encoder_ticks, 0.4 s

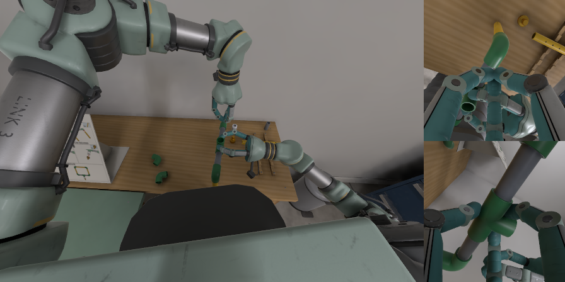R joints 7 46 -24 125 -76 41 105, 389 -80 186, 28 96 0, 1 0 100, 29, tips 0 -25 146, 17 11 146, -20 11 145. L joints 114 -6 -113 77 -85 87 2, 478 -104 232, 0 0 -100, 69 -72 0, 0, tips 0 7 147, 6 -5 147, -7 -4 147. Torso joints 374. Base. Head -7 53. Camera 99 -11 601, 60 -7 -80, -12 -99 0
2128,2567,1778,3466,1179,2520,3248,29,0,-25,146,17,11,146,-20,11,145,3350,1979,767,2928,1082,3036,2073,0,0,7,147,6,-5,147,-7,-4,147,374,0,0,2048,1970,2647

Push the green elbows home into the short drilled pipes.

2128,2566,1778,3466,1180,2520,3245,15,0,9,125,-20,-15,111,18,-12,114,3320,1974,754,2928,1066,3009,2091,0,0,3,145,1,-2,145,-3,-2,144,374,0,0,2048,1969,2647
